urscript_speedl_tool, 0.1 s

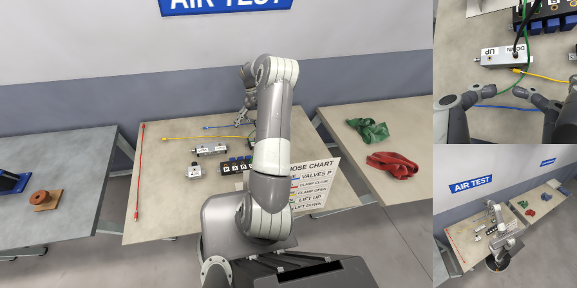R 243 721 637, 28 87 -41, -96 26 -10, 28, tips 0 -27 158, 30 124 157, 0 24 160, -30 125 157. Base. Camera 848, 0 84 54, 100 0 0

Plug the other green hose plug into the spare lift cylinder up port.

speedl(in_tool([-0.079, -0.092, 0.035, -0.39, -0.09, 0.61]), a=5)
rq_move(209)
set_thumb([0.000, 0.000, 0.000])
set_index([0.000, 0.000, 0.000])
set_middle([0.000, 0.000, 0.000])
set_ring([0.000, 0.000, 0.000])
set_base([0.000, 0.000, 0.00])
